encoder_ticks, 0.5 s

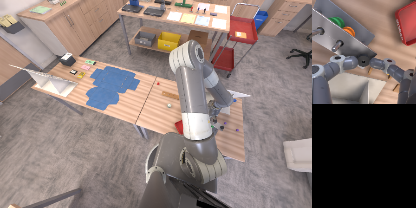R joints -37 55 -58 132 65 53 164, 435 -97 916, 1 1 -100, -22 97 0, 21, tips 0 -24 157, 30 111 168, 0 21 159, -30 110 168. Torso joints 871. Base. Camera 2 177 1722, 45 15 -88, 31 -95 0
1621,2670,1386,3547,2786,2649,3910,21,0,-24,157,30,111,168,0,21,159,-30,110,168,871,0,0,2048

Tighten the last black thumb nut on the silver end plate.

1703,2585,1481,3547,2731,2532,3424,24,0,-26,156,30,113,167,0,21,158,-30,112,166,871,0,0,2048
